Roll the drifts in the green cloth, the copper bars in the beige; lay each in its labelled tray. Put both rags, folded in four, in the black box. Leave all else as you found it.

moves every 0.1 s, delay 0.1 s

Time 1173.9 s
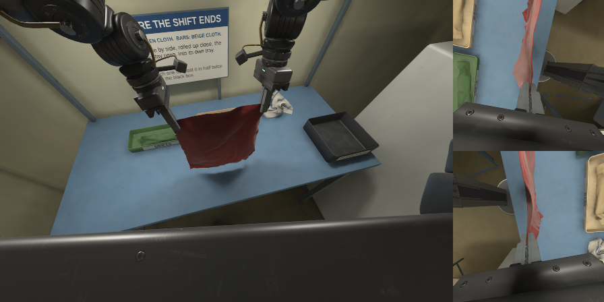C557 R528583341492597477476520595002e585499321 L463583325522596484522479405002e394498305 E497557

hold
hold
hold
hold
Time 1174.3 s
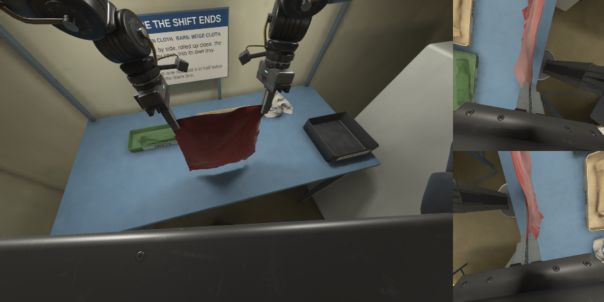C557 R529583341492597477477521595002e585499321 L463583325522596484522479405002e394498305 E497557

hold
hold
hold
hold
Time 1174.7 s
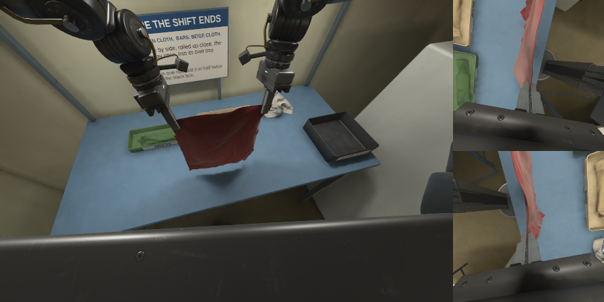C557 R528583341492597477477521595002e584499321 L463583325522596484522479405002e394498305 E497557

hold
hold
hold
hold
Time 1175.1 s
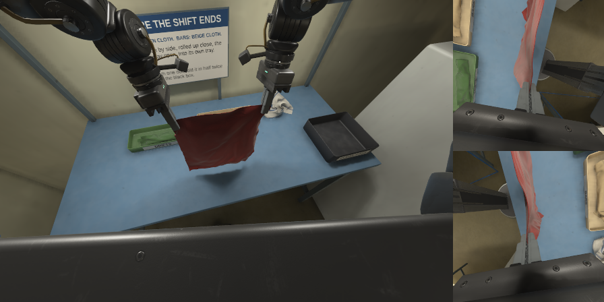C557 R528583341492597477477521595002e585499321 L463583325522596484522479405002e394498305 E497557

hold
hold
hold
hold
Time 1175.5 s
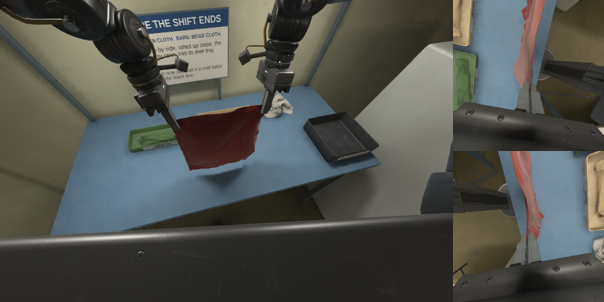C557 R528583341492597477477521595002e585499321 L463583325522596484522479405002e394498305 E497557

hold
hold
hold
hold
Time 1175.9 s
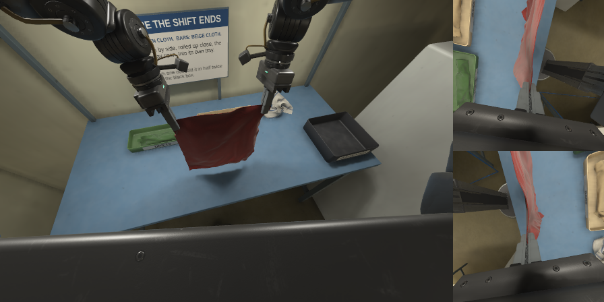C557 R528583341492597477477521595002e585499321 L463583325522596484522479405002e394498305 E497557

hold
hold
hold
hold
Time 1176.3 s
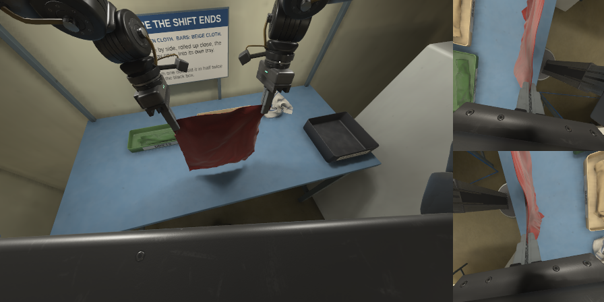C557 R528583341492597477477521595002e585499321 L463583325522596484522479405002e394498305 E497557

hold
hold
R503503489495500499500 L502503489494501500500
R507506478490500498500 L504505478489501500500e504504505
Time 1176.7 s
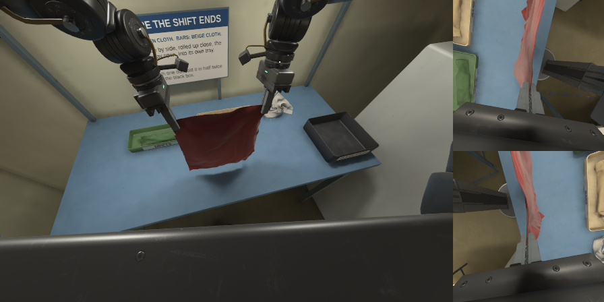C557 R529583340492596474477523594002e585500321 L463584324522596481522476405002e394498306 E497557

R509507473487500497500 L506506473487501500500
R509506474487500497500 L506506473487502500500
R508506474488500497500 L506506473487502500500
R507506474488500497500e502505502 L505505473487501500500
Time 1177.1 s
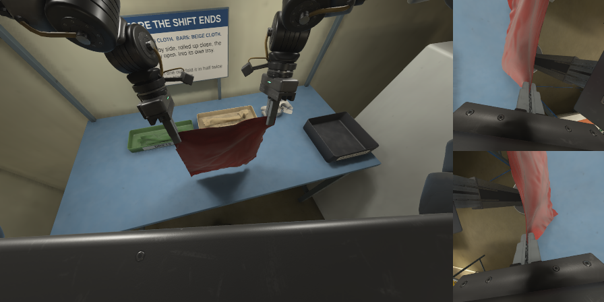C557 R532586328496590457478541589002e586503323 L466586312521591463520459411002e395502309 E497557

R507504473491500498500 L506504472490500500500
R507502471494500498500 L506503471493500499500
R508501471495500499500 L507501471495500499500e495507502
R508501471495500499500 L507501470495500499500e496504501
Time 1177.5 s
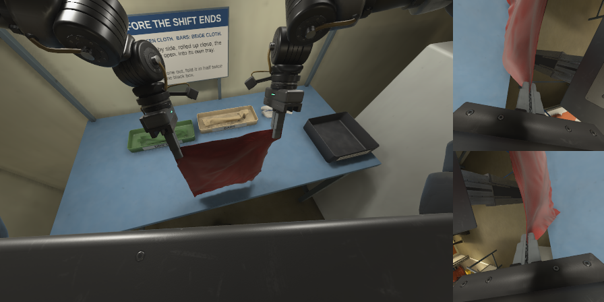C557 R536587317499585448479551584002e590505323 L468587300522586453519449416002e394506310 E497557

R508502471495500499500 L507501470495500498500
R507502472495500499500 L506501472495500498500
R506501473495500499500 L506501473495500499500
R506501472495500499500 L506502472495500499500
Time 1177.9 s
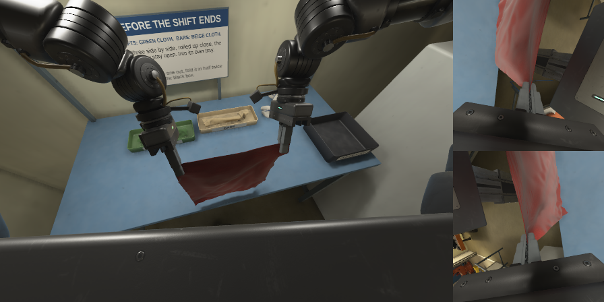C557 R539588305500582442480557580002e597508322 L471588288523582447518443420002e393508311 E497557

R507501471495500499500 L507502471495500499500
R507503473495500499500 L506502473496500499500
R505509483 L504509482497501499500
R502517493e500509504 L502517493e505509508
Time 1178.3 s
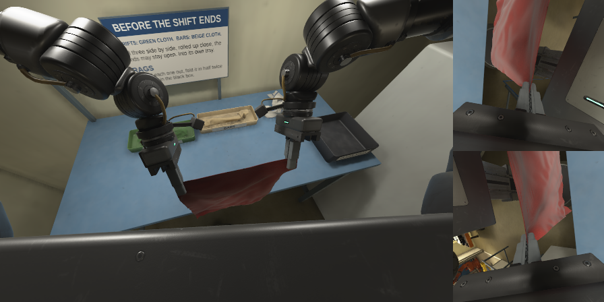C557 R541589294501578438481561577002e601513323 L473589278524579443517439423002e394513314 E497557

R500520499 L500521499
R500521500 L500521500
R500521499 L500521499
R500521498 L501520498
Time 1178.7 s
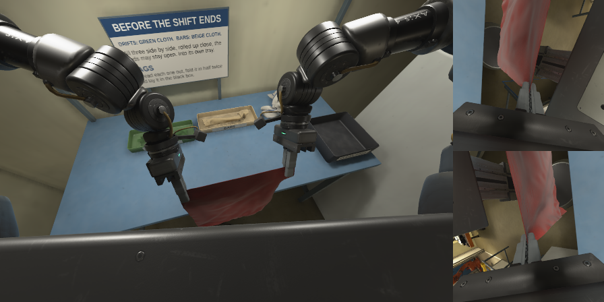C557 R541598293501578437481562576002e600518325 L474598277524578442517438423002e397518317 E497557

R500521498 L500521498
R501519498 L500520499
R500512499 L500512500
hold
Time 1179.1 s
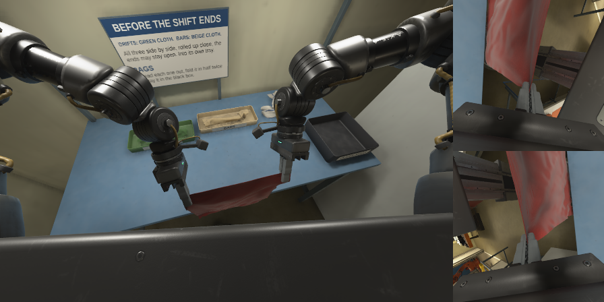C557 R541605293501578437481562576002e599523327 L474606276524578442517438423002e398524320 E497557

hold
hold
R500500500 L500500499
hold
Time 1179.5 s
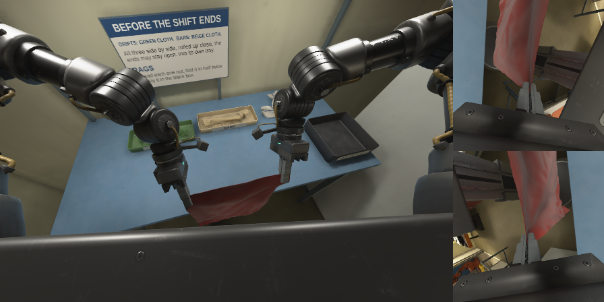C557 R541605293501578438481562577002e599523327 L474605276524578442517438423002e398524320 E497557

hold
R498503508501500500500 L498504508501500500500
R496506515502500500500 L496507515502500500500
R495508518503500501500 L495508518503499501500
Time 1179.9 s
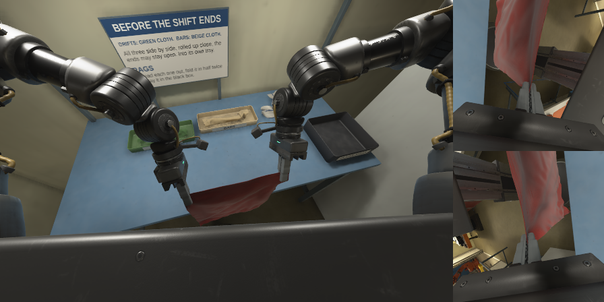C557 R540607296501579439481560577002e597524328 L473607280524579443517439422002e398525320 E497557

R496508518503500501500 L495508519503499501500
R496508519503500501500 L496507519503500501500e502496499
R496508518503500500500 L497507518503500501500
R496508518503500500500e490498503 L497508518503500501500
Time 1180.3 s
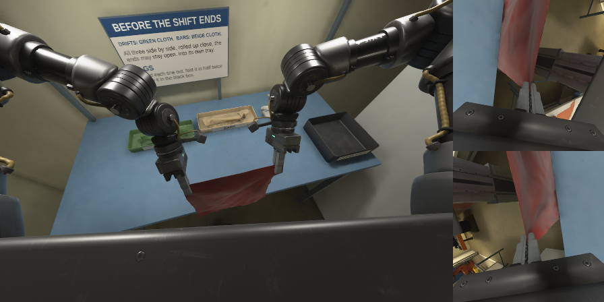C557 R539610304500581442480557580002e594524329 L471610287523582447518443420002e398524320 E497557

R495508518503500501500 L495509518503500501500
R494512519504500501500 L495512520504500501500
R495516520504500501500 L495516521504500501500
R496518521504500501500 L495518520504500501500
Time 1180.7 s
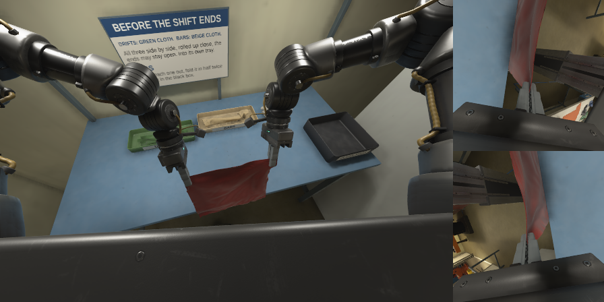C557 R537615312499584446480553582002e591525331 L469615296522584451519447417002e399525321 E497557

R496518521505500501500 L496518520505500501500
R495518520505500501500 L496518520505500501500
R494517519504500501500 L495518520504500501500
R494518520504500501500 L495518520504500501500
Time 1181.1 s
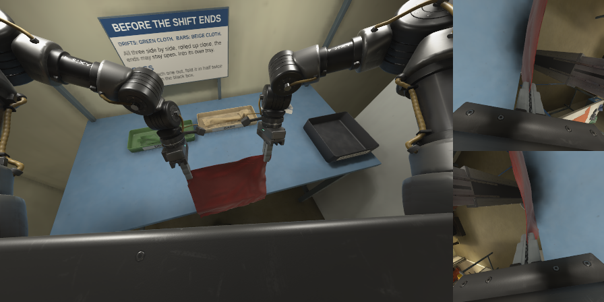C557 R534622321498587451479548585002e586529333 L467622304521587456520452414002e400529322 E497557

R495518521505500501500 L496518521505500501500e505504503
R495518521505500501500 L496518520505500501500e506504503
R495518520505500501500 L496517520505500501500e505506503
R496520520505500501500 L495520520505500501500e505508504
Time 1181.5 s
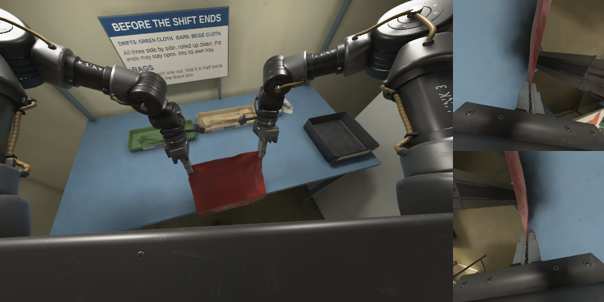C557 R532629330497590457478542588002e582533334 L466630313520590462520458411002e402531323 E497557

R495521520505500501500 L495521520505500501500e505511504
R495522520505500501500 L495522520505500501500e506511504
R495522519505500501500 L496522520505500501500e504514503
R495522519505500502500 L496523520505500501500e502518503
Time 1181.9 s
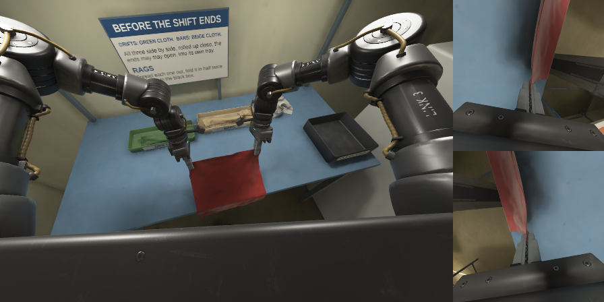C557 R530639338495593463477535591002e578539336 L464639322518593468520465409002e404536325 E497557

R495523520505500502500 L495523519505500501500e501522502
R495522520505500501500 L495522520505500501500
R495522519505500501500 L496522519505499501500
R496519517 L497519517504499501500
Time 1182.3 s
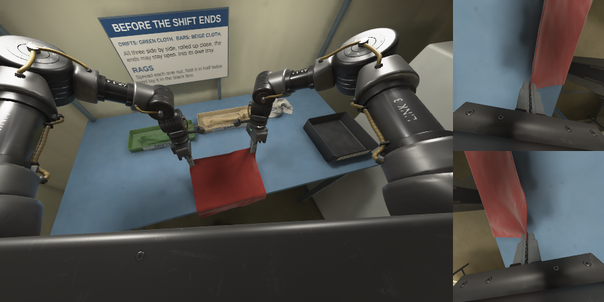C557 R528648347493595469477529593002e574545337 L462649330517595474521471407002e405544326 E497557

R497517514502500501500 L497517513
R497517512502501500500e492517500 L497517513502500500500
R497517512503500500500e493517500 L497517512502500500500e503515501
R496517512 L497516512502500501500e502519501
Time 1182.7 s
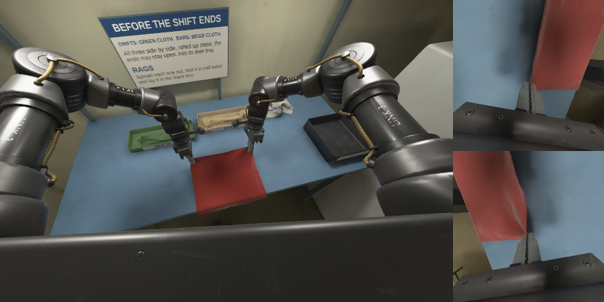C557 R527656352493596472477526594002e569552337 L460656336517596477522474406002e407550327 E497557

R497516512502500501500 L498516512502500501500
R498513509 L498513510
R499509507 L499509507
R499508506 L499507505
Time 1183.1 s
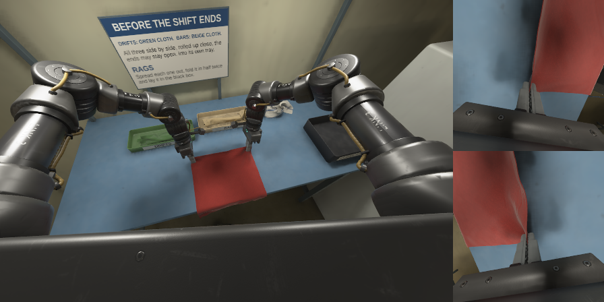C557 R526661356492596473476524594002e566557337 L459661340516596478522475406002e409555327 E497557

R498507506 L499508505
R498507506e492511500 L499508506
R499507505e494512499 L499507506
R500505503 L499505503
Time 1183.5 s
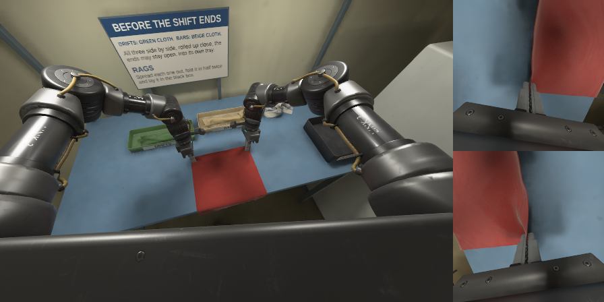C557 R525664359492596473476524594002e563561336 L459664343516596478522475406002e411557327 E497557

R500502501
hold
hold
hold
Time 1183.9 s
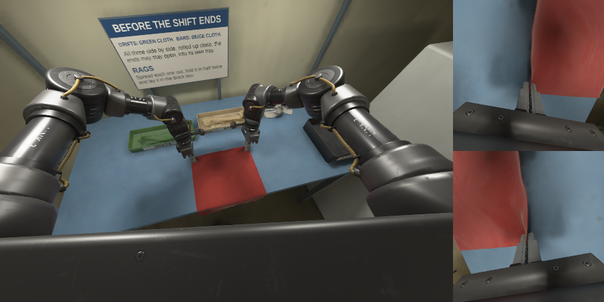C557 R525665359492596473476524594002e562562336 L459665343516596479522475406002e411558327 E497557

hold
L500500500
hold
hold
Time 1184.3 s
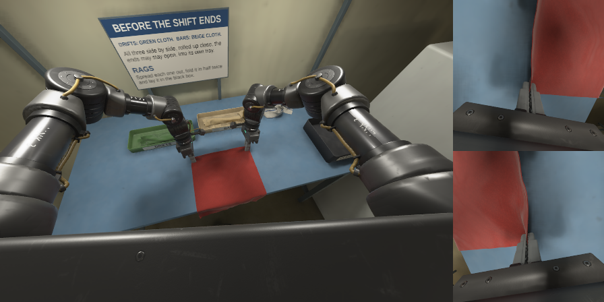C557 R525665359492596473476524594002e562562336 L459665343516596478522475406002e411558327 E497557

hold
hold
hold
hold
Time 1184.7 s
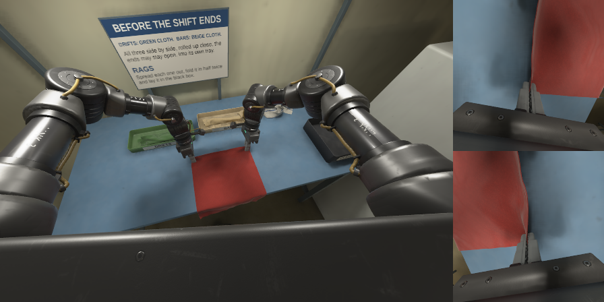C557 R525665359492596473476524594002e562562336 L459665343516596478522475406002e411558327 E497557

hold
hold
hold
hold
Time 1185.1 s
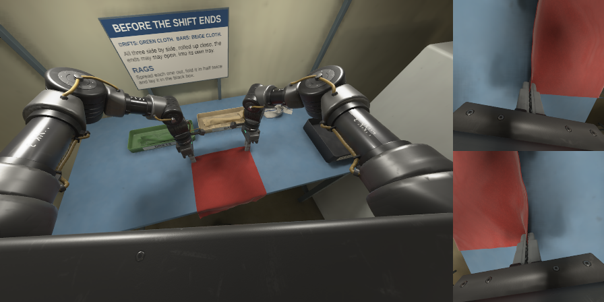C557 R525665359492596473476524594002e562562336 L459665343516596478522475406002e411558327 E497557

R499501503 L499500503501500500500
R498501506501500500500 L499500506
R498500507502500500500 L498501508502500500500
R498500508 L498501509
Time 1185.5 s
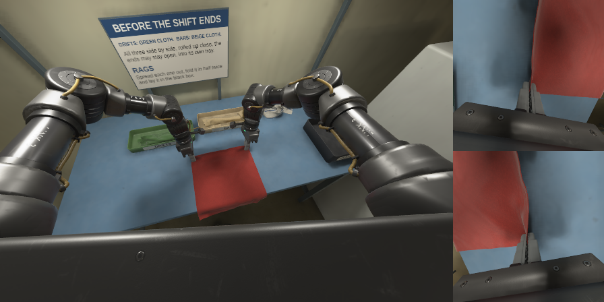C557 R525665361492596475476523594002e561562336 L458665345516597480522477405002e411558327 E497557

R498500508502500500500 L498500508502500500500
R498501507 L499500507502500501500
R499500505 L499501505
hold
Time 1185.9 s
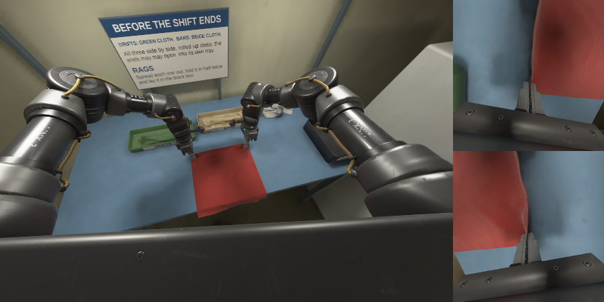C557 R524665364492597476476521595002e558563336 L458665348515597482522479405002e412558327 E497557

hold
hold
hold
hold
R501494498502500500500 L501494498501500501500
